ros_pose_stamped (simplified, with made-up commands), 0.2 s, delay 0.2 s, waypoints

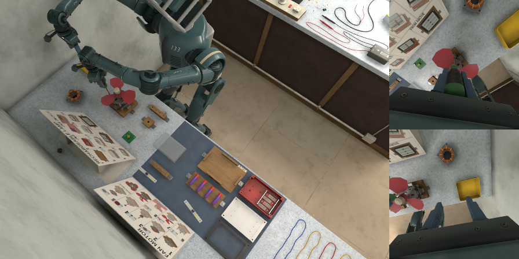R 471 -323 295, 1 0 -100, 18 -98 0, 56. L 465 -105 247, 0 0 -100, -70 -72 0, 29. Base. Camera 599 780 1422, -25 -31 -92, -77 64 0
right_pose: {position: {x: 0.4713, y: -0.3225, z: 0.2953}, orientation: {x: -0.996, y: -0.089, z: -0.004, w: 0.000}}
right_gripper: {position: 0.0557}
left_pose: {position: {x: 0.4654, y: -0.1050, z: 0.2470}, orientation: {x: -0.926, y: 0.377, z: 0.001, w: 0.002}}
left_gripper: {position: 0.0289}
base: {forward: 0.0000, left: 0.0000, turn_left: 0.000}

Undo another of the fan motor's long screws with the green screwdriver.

right_pose: {position: {x: 0.4721, y: -0.3225, z: 0.2947}, orientation: {x: -0.996, y: -0.089, z: -0.003, w: 0.001}}
left_pose: {position: {x: 0.4662, y: -0.1032, z: 0.2450}, orientation: {x: -0.995, y: -0.101, z: 0.000, w: 0.002}}
left_gripper: {position: 0.0010}
base: {forward: 0.0000, left: -0.0002, turn_left: 0.000}
